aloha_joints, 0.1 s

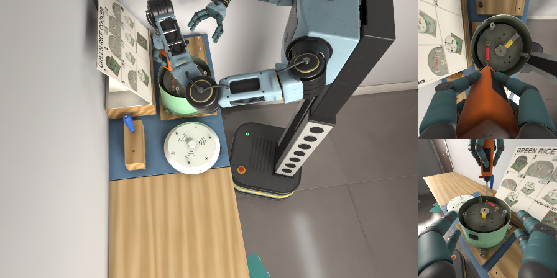R joints -12 28 2 114 88 -66 23, 428 -139 1029, 35 86 -38, 93 -37 0, 100, tips 19 -58 131, 19 58 131, -19 58 131, -19 -58 131. L joints 72 21 -69 83 72 -102 76, 512 70 1087, -1 0 -100, -95 -32 1, 18, tips 19 17 129, 19 -17 130, -19 -17 130, -19 17 130. Torso joints 837. Base. Camera 237 772 1971, 7 -42 -90, -98 -20 2
[1.262, 0.359, -1.200, 1.444, 1.255, -1.786, 1.326, 0.16, 0.019, 0.017, 0.129, 0.019, -0.017, 0.130, -0.019, -0.017, 0.130, -0.019, 0.017, 0.130, -0.211, 0.487, 0.036, 1.994, 1.540, -1.149, 0.400, 0.89, 0.019, -0.058, 0.131, 0.019, 0.058, 0.131, -0.019, 0.058, 0.131, -0.019, -0.058, 0.131, 0.837, 0.000, 0.000, 0.000]

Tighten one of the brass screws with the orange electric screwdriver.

[1.248, 0.361, -1.207, 1.442, 1.244, -1.770, 1.322, 0.03, 0.018, -0.016, 0.108, 0.020, 0.032, 0.083, -0.018, 0.031, 0.085, -0.018, -0.031, 0.084, -0.212, 0.487, 0.036, 1.994, 1.539, -1.149, 0.399, 0.89, 0.019, -0.057, 0.131, 0.019, 0.057, 0.131, -0.019, 0.058, 0.131, -0.019, -0.057, 0.131, 0.838, 0.000, 0.000, 0.000]
